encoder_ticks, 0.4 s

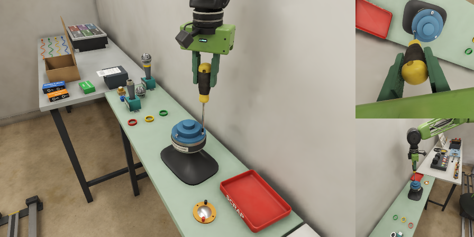R joints 9 42 68 0 70 -6, 993 -146 285, 0 0 -100, 5 100 0, 32. Torso joints 578. Base. Camera 504 -286 530, 75 33 -57, 39 -92 -2
2149,2525,2823,2047,2843,1981,32,578,0,0,2048

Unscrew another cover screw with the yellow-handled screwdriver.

2149,2527,2821,2047,2845,2398,0,578,0,0,2048
